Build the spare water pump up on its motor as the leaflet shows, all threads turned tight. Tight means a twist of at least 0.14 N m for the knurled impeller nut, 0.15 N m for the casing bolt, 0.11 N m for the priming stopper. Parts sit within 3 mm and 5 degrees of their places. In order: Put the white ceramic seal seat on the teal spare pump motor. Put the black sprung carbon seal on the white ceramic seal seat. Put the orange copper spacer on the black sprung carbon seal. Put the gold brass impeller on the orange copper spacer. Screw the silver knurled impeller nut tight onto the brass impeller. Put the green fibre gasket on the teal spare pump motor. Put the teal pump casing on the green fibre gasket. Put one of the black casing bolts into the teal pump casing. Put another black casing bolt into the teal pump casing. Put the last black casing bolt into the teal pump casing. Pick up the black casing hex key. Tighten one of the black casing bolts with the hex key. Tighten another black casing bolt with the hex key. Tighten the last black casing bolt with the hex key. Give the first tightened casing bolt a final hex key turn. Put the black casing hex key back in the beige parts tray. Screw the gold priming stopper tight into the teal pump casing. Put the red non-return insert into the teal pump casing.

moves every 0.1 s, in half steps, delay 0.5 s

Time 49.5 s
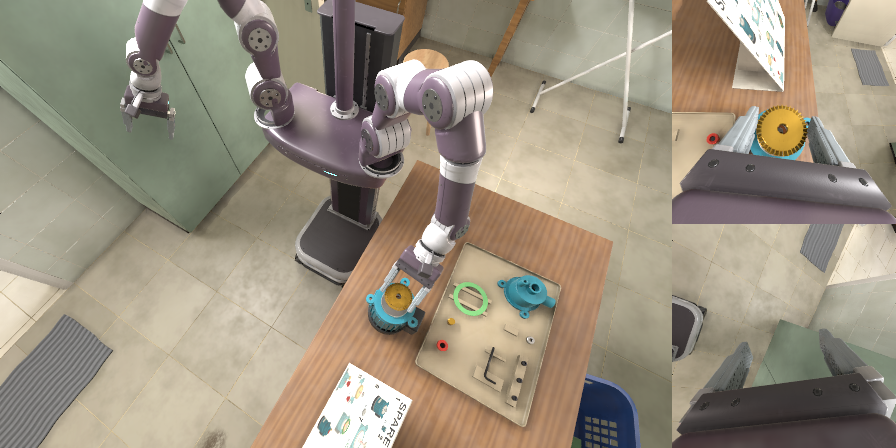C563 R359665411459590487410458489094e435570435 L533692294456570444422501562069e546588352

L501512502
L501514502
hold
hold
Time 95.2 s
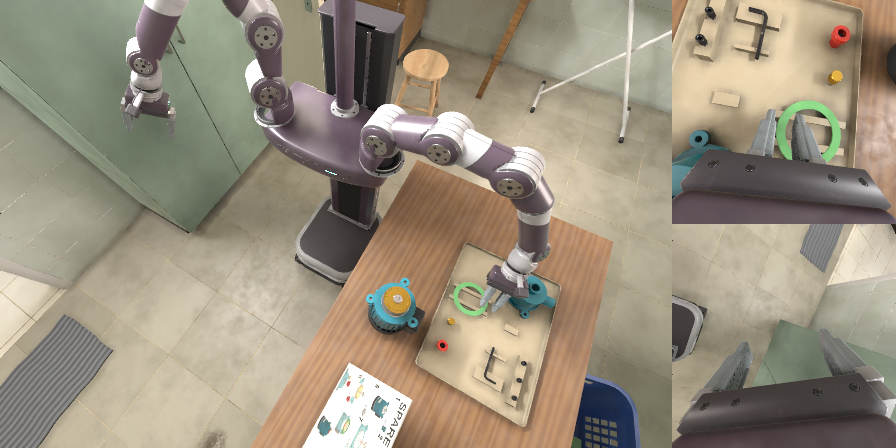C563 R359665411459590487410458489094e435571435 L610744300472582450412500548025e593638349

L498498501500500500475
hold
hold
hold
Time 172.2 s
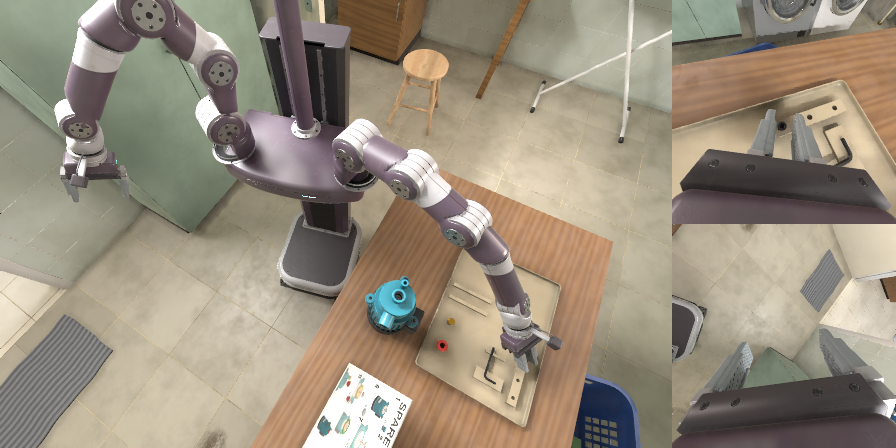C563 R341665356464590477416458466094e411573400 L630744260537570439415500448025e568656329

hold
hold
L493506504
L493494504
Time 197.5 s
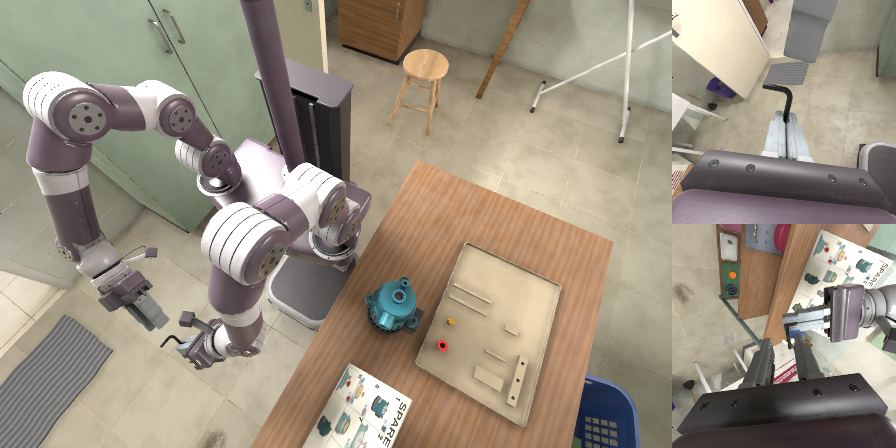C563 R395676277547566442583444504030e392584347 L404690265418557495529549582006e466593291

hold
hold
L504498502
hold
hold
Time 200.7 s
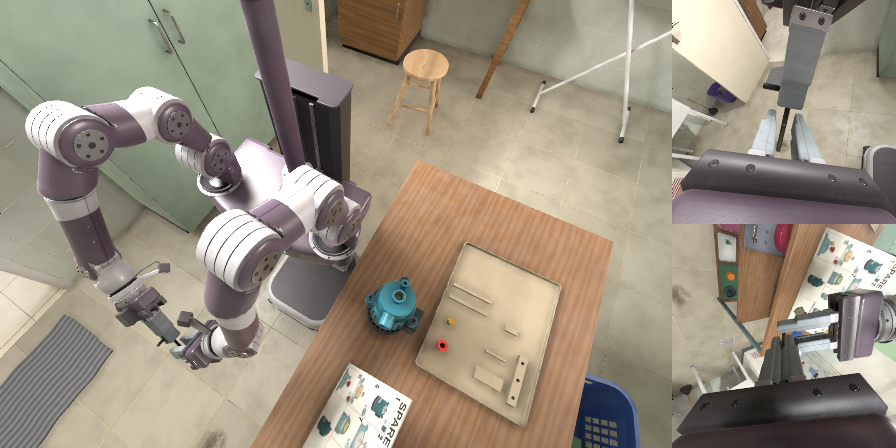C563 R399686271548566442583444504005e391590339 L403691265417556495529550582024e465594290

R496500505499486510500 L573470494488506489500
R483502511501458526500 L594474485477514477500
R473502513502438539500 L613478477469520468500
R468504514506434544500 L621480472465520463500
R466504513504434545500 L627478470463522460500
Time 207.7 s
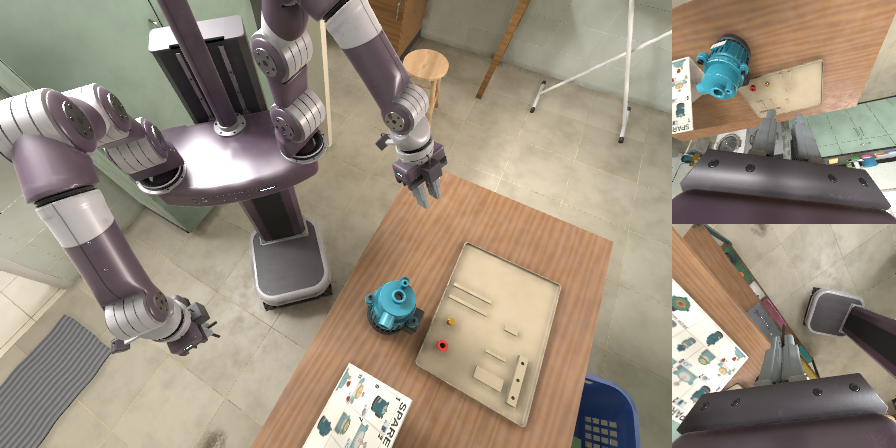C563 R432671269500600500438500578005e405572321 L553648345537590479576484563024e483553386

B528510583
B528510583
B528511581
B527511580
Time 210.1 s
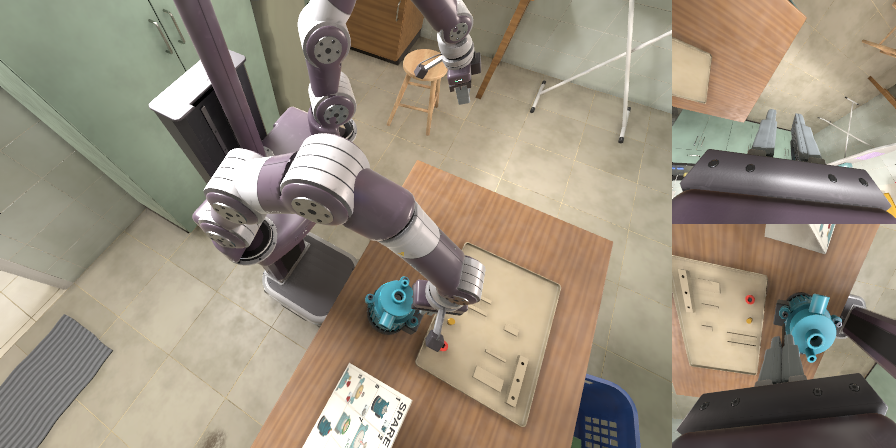C563 R546678285500600500401500514005e495576304 L582649422542590509513484598024e504553405

hold
hold
hold
R489502488500464500500
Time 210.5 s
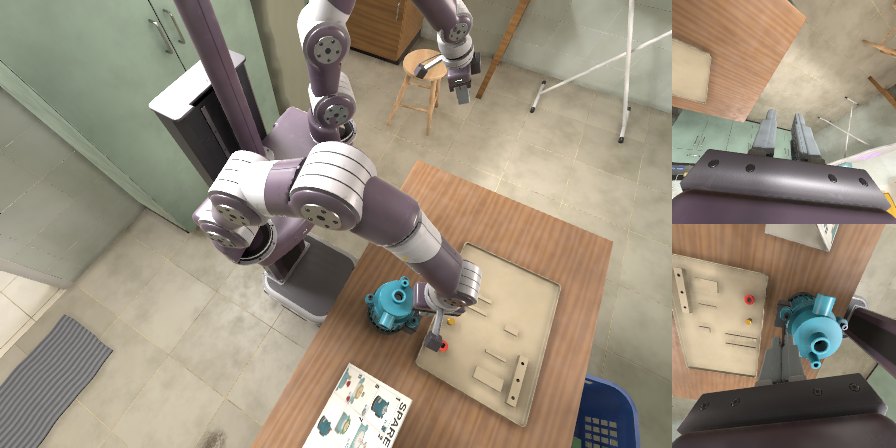C563 R546681285500600500401500514005e497577303 L582649422542590509513484598024e504553405

R480506477500432500500
R483506482500446500500
hold
hold
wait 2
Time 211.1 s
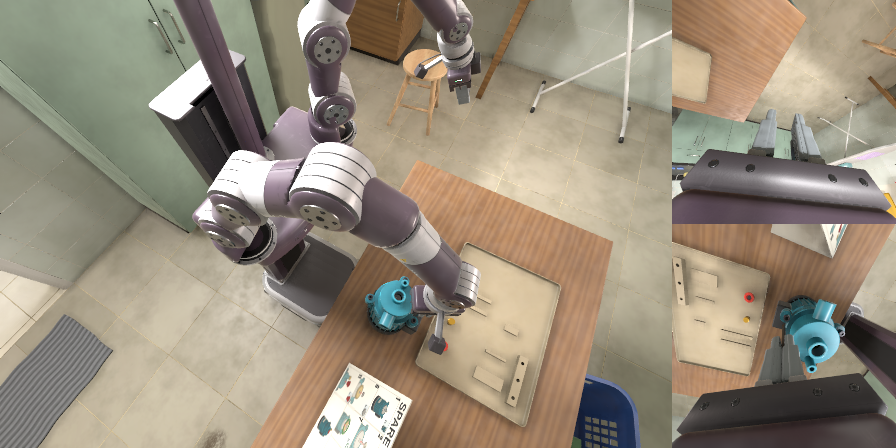C563 R544682283500600500400500490005e496578302 L582649422542590509513484598024e504553405

R497498499
R497498499
hold
hold
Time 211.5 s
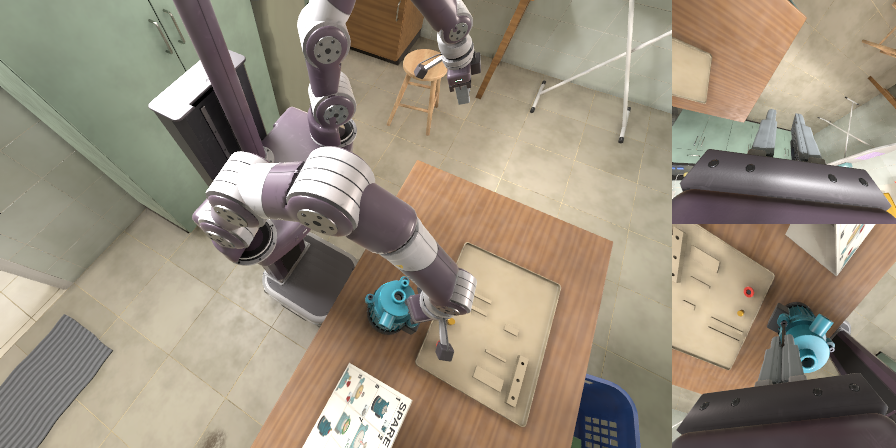C563 R544683282500600500402500482005e496578302 L582649422542590509513484598024e504553405

R498502501
R498508501
R497510499
R497510499
R497510499
R498510501
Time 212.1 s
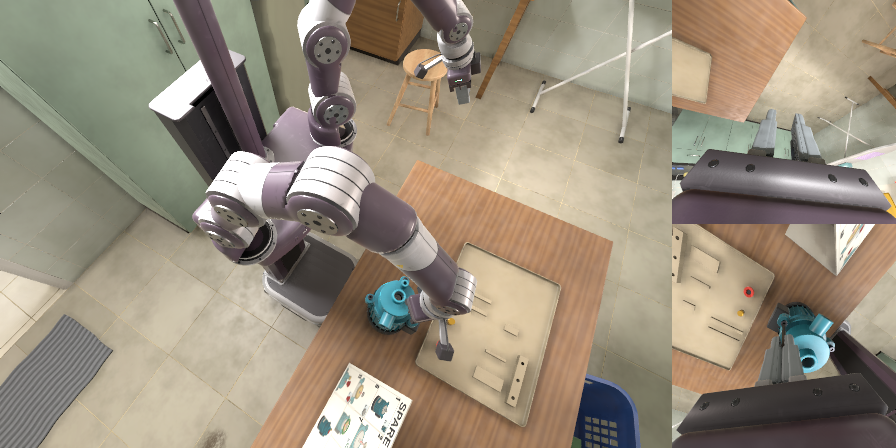C563 R544683282500600500402500482005e496578302 L582649422542590509513484598024e504553405

R498506501
hold
hold
R496502501500546500500
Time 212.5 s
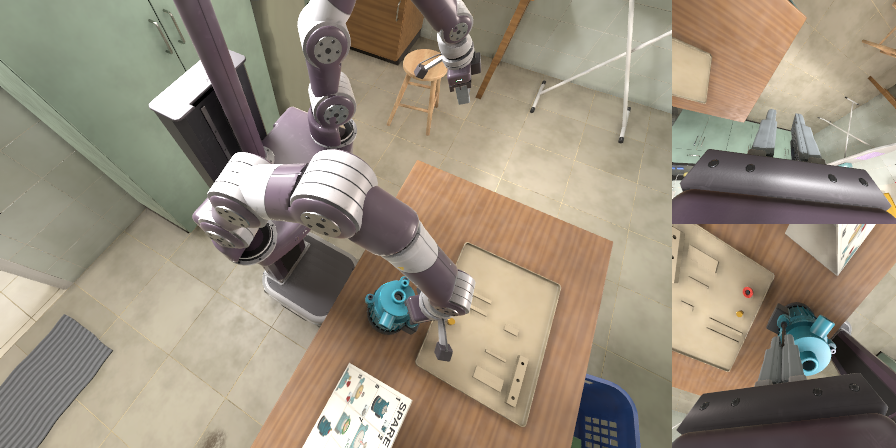C563 R544686282500600500402500482005e497579301 L582649422542590509513484598024e504553405

R496500501500594500500
R496500501502616499500
R497500502502618499500
R497500502501616502500
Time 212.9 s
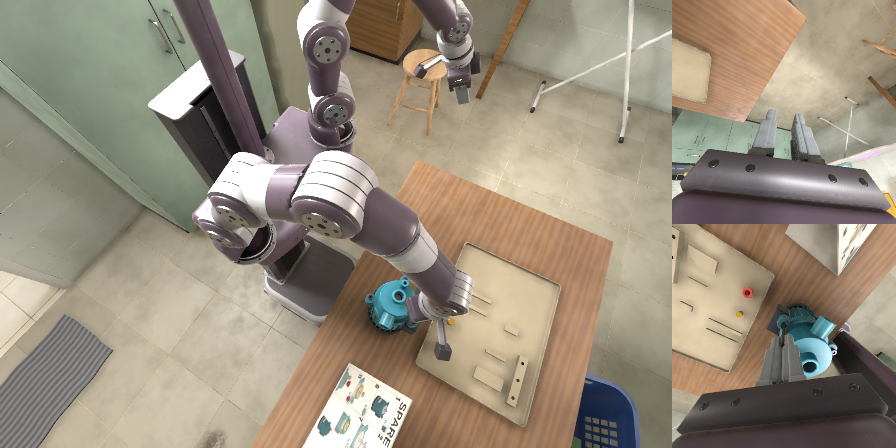C563 R544686282500600500401500485005e497579301 L582649422542590509513484598024e504553405

R497500502501618502500
R497500502502618499500
R495500503502618499500
R497500502502618499500
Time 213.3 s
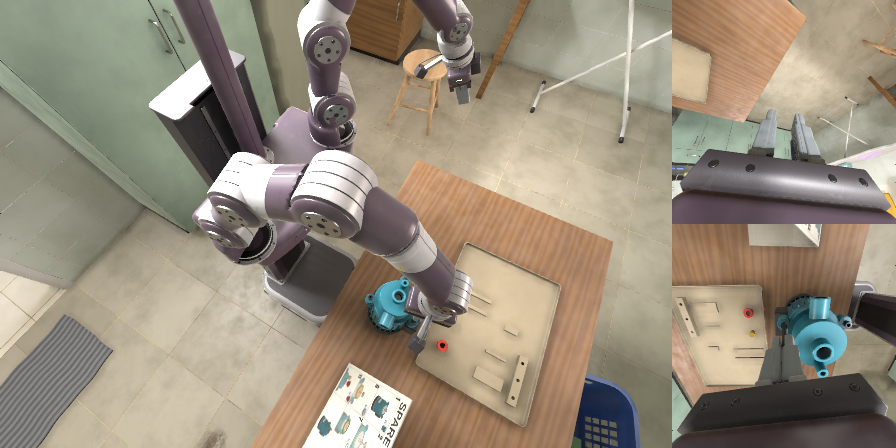C563 R543686282500600500415501553005e497579301 L582649422542590509513484598024e504553405

R498500504503616501500
R498500504503618501500
R498500504503616501500
R497500502502616499500
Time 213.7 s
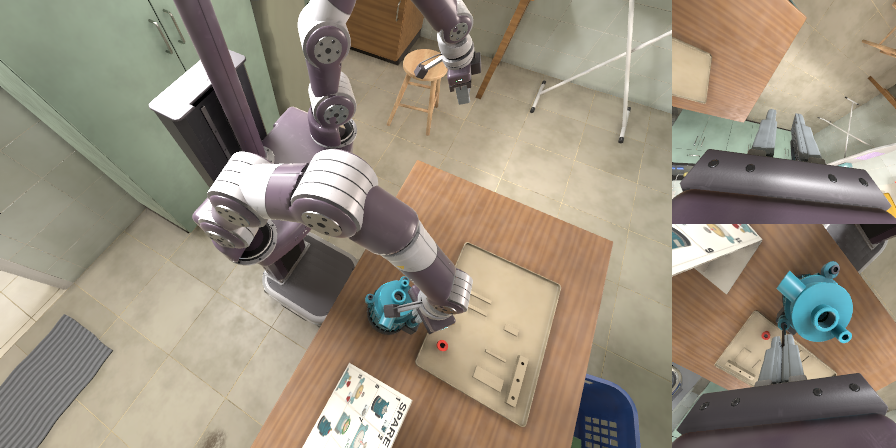C563 R543686282500600499485501599005e497579302 L582649422542590509513484598024e504553405

R498500501502616499500
R499500503503616501500
R499500503503616501500
R498500501502616499500
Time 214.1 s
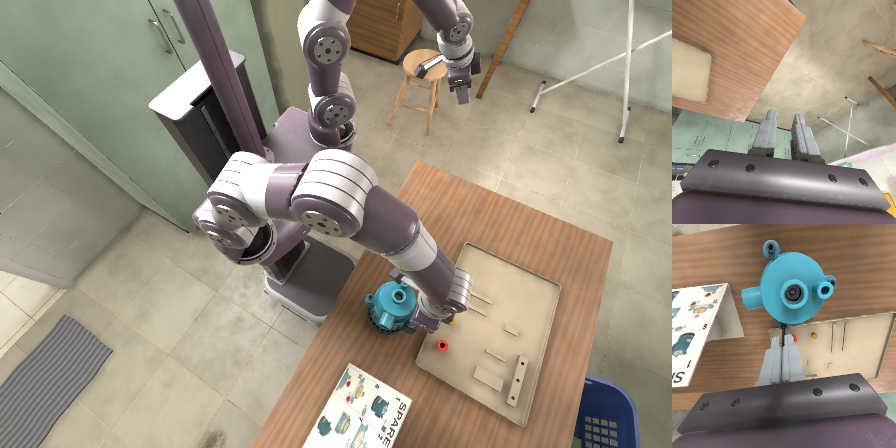C563 R544686283500600499572501569005e497579302 L582649422542590509513484598024e504553405

R498500501503618498500
R498500501503618498500
R500500500502618499500
R500500500503618501500
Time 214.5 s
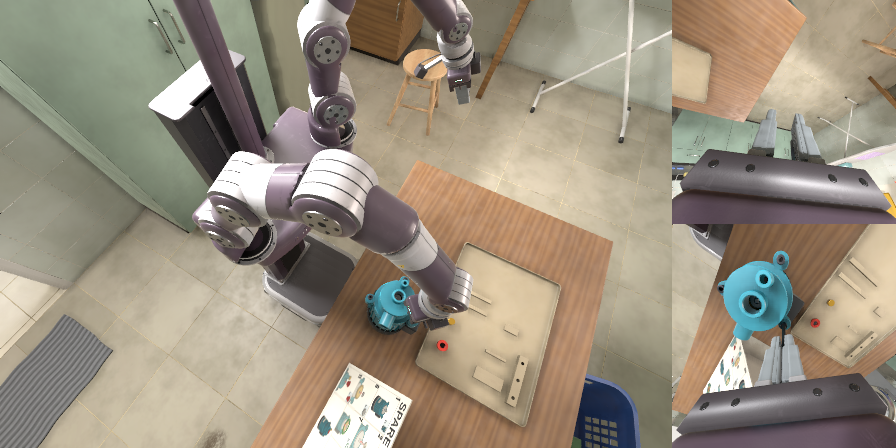C563 R544686283500600499600500493005e497579302 L582648422542590509513484598024e504553405

R500500500502616499500
R498500501502616499500
R498500501502610499500
R498500501502570499500
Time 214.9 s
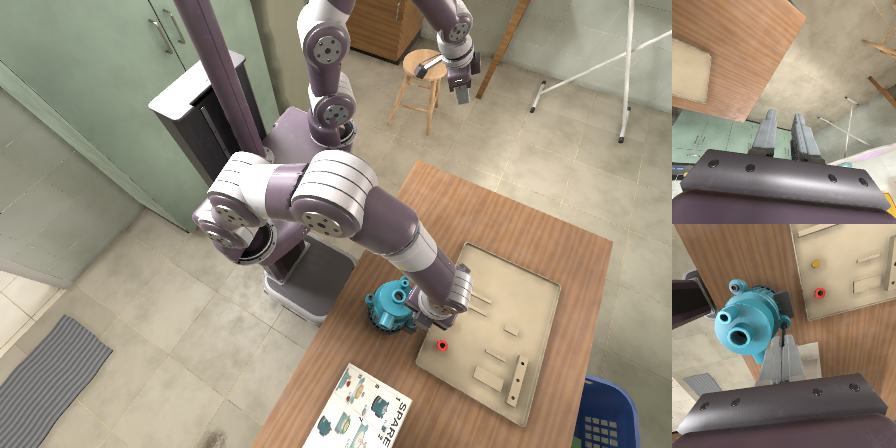C563 R544686283500600499568499427005e497579302 L582648422542590509513484598024e504553405

R498500501500528500500
hold
hold
R498492501502492499500
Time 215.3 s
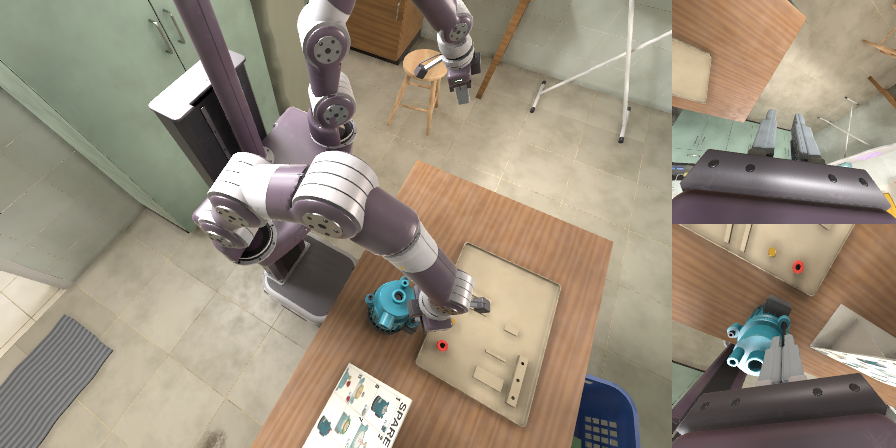C563 R544686282500600500492500400005e497580301 L582649422542590509513484598024e504553405

R498484501502478499500
R498478501502440499500
R498482501500404500500
R498490501500384500500
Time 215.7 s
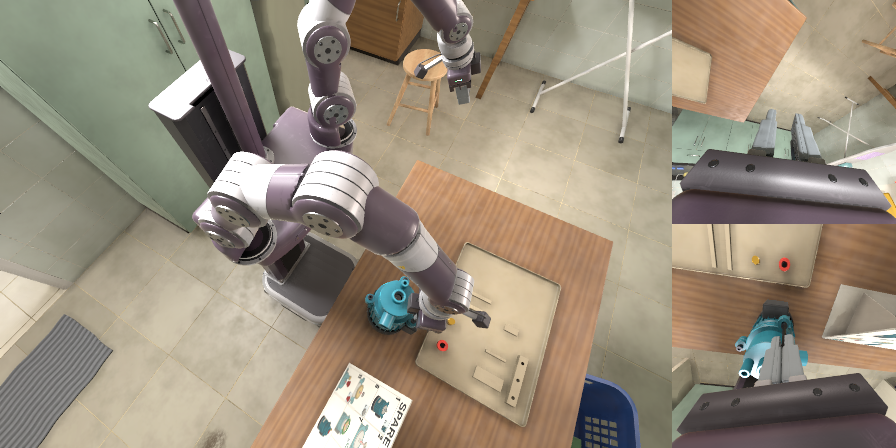C563 R544686282500600499480499402005e497580302 L582649422542590509513484598024e504553405

R498496501500382500500
R497498502500380500500
R496498501500380500500
R496498501500380500500
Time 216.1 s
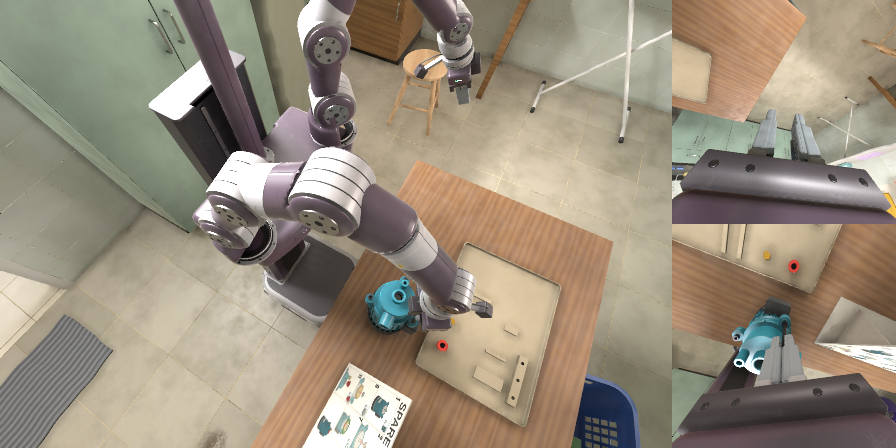C563 R544683283500600500520500402005e496578302 L582648422542590509513484598024e504553405

R496498501500380500500
R496498501500380500500
R496498501500378500500
R497498499500378500500
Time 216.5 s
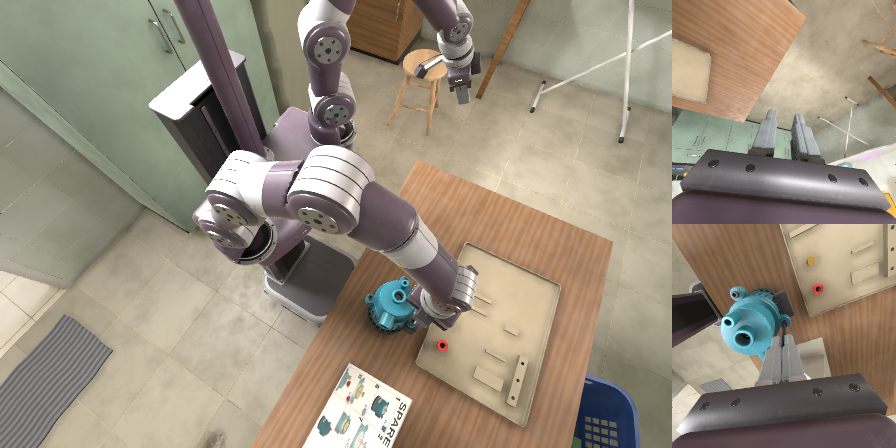C563 R544682283500600500587500451005e496578302 L582649422542590509513484598024e504553405

R497498499500380500500
R496498498500380500500
R494498499500380500500
R496498498500378500500
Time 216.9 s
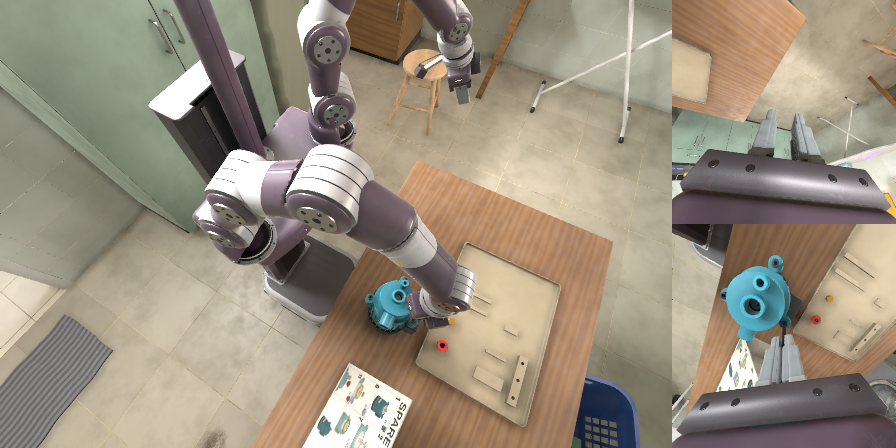C563 R544682283500600500593500536005e496578302 L582649422542590509513484598024e504553405

R497500499499382498500
R499500498499382498500
R499498498500380500500
R499498498500378500500
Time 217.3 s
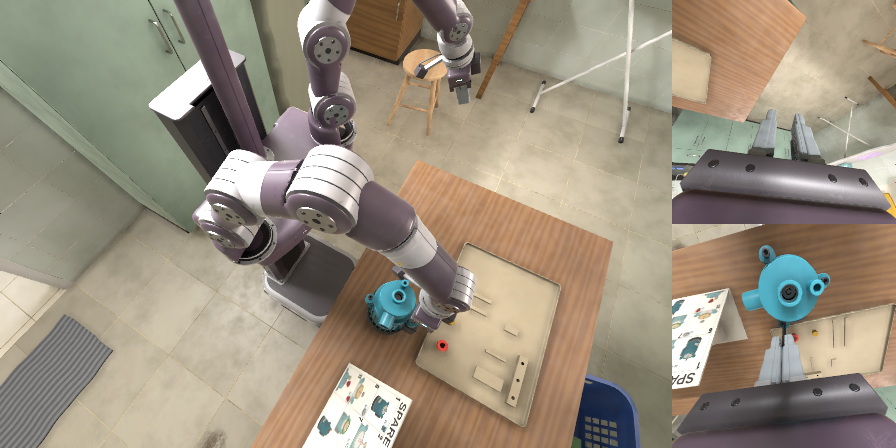C563 R543682283500600500532500595005e496578302 L582649422542590509513484598024e504553405

R497498499500378500500
R497498499499378498500
R499498498499380498500
R500498500499378498500
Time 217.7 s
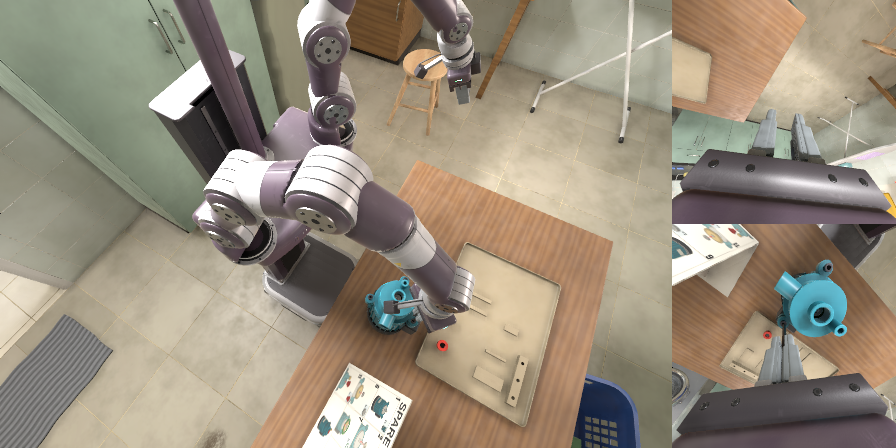C563 R543682282500600500449500586005e496578302 L582649422542590509513484598024e504553405

R500498500500386500500
R498498501500428500500
hold
R497498499500496500500
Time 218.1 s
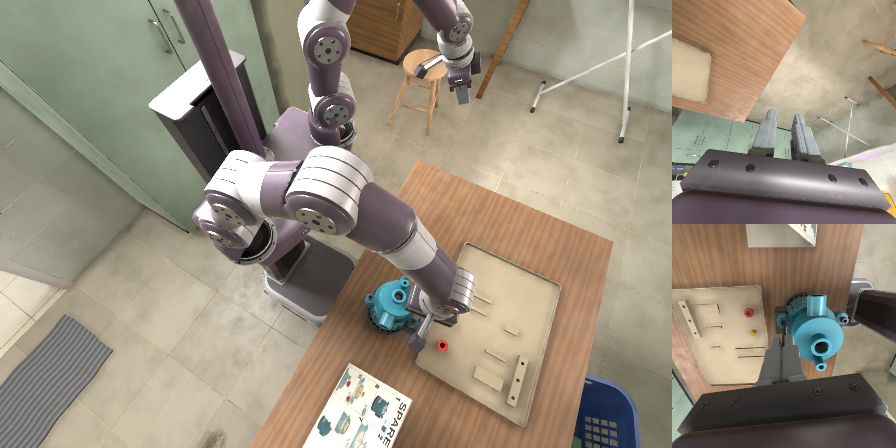C563 R544682282500600500400500505005e496578302 L582649422542590509513484598024e504553405

R497498499
hold
hold
R497504499
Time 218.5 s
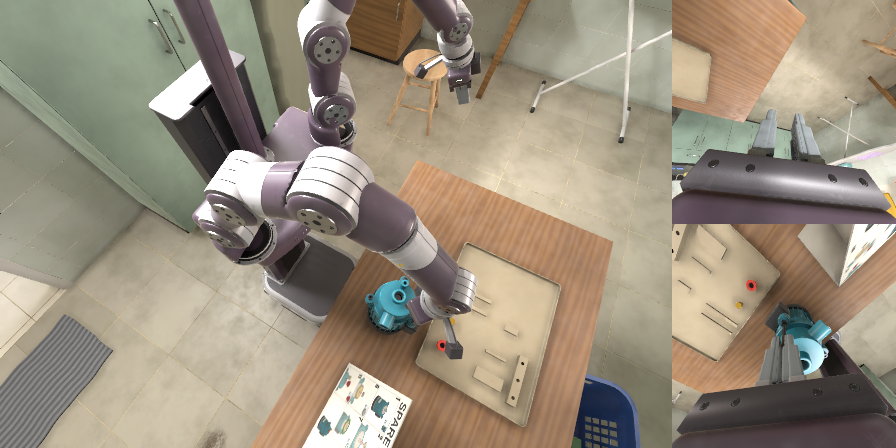C563 R544682282500600500407500463005e496578302 L582649422542590509513484598024e504553405

R497510499
R499512498
R499510498
R497508499
R496508501499506498500
